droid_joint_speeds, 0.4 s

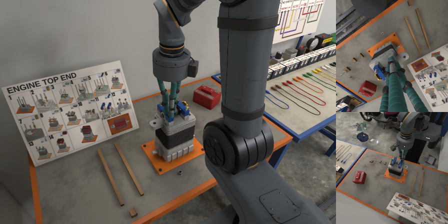R joints 8 -6 6 121 -17 62 150, 485 -36 242, 0 -1 -100, -20 98 -1, 11. Torso joints 791. Base. Camera 36 242 684, 65 -39 -65, -50 -87 2

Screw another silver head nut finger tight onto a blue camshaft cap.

[0.01, 0.00, 0.00, 0.00, 0.00, 0.01, -0.01, 0.82, 0.000, 0.000, 0.000, 0.000]
